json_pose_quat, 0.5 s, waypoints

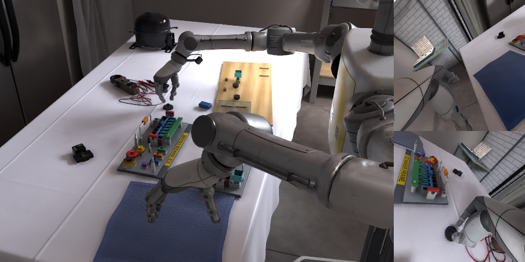R 677 -483 44, 0 0 -100, 77 64 0, 8, tips 16 33 135, 17 68 135, 7 47 80, -11 43 71. L 453 358 257, 0 0 -100, -100 0 0, 104, tips 9 10 133, 25 -112 135, 6 -113 135, -11 -113 131. Base. Camera 327 1006 875, 13 -83 -54, -99 -15 -1
{"right": {"position": [0.677, -0.483, 0.044], "rotation": [0.001, -0.425, -0.905, 0.000], "gripper": 0.008, "thumb": [0.016, 0.033, 0.135], "index": [0.017, 0.068, 0.135], "middle": [0.007, 0.047, 0.080], "ring": [-0.011, 0.043, 0.071]}, "left": {"position": [0.453, 0.358, 0.257], "rotation": [0.000, 0.707, -0.708, 0.000], "gripper": 0.104, "thumb": [0.009, 0.010, 0.133], "index": [0.025, -0.112, 0.135], "middle": [0.006, -0.113, 0.135], "ring": [-0.011, -0.113, 0.131]}, "base": [0.000, 0.000, 0.000]}

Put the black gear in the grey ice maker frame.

{"right": {"position": [0.676, -0.483, 0.023], "index": [0.017, 0.067, 0.135]}}
